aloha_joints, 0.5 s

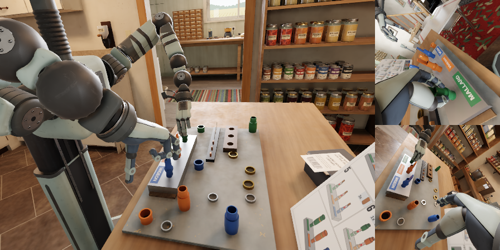R joints 157 66 39 113 53 -33 -89, 435 -270 217, -1 0 -100, 57 82 0, 81, tips 13 -10 103, 20 88 105, 5 89 105, -9 34 56. L joints 135 39 29 128 10 -9 -91, 393 103 80, 7 0 -100, -15 99 -1, 14, tips 13 -24 104, 20 -51 105, 5 -52 105, -8 -35 48. Torso joints 726. Base. Camera 589 -563 460, -23 86 -45, 97 22 -8
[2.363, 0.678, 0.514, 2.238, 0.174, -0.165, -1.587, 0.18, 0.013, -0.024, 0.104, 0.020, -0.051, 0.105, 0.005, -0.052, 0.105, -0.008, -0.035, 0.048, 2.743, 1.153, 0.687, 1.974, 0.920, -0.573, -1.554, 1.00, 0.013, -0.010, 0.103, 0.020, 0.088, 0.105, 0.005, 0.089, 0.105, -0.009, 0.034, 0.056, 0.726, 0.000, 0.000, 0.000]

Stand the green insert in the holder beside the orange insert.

[2.400, 0.684, 0.517, 2.247, 0.186, -0.187, -1.567, 0.23, 0.012, -0.022, 0.105, 0.020, -0.052, 0.105, 0.005, -0.054, 0.105, -0.008, -0.035, 0.047, 2.522, 0.872, 0.797, 1.829, 0.698, -0.581, -1.401, 0.63, 0.013, 0.008, 0.105, 0.020, 0.067, 0.106, 0.005, 0.071, 0.105, -0.009, 0.033, 0.055, 0.726, 0.000, 0.000, 0.000]
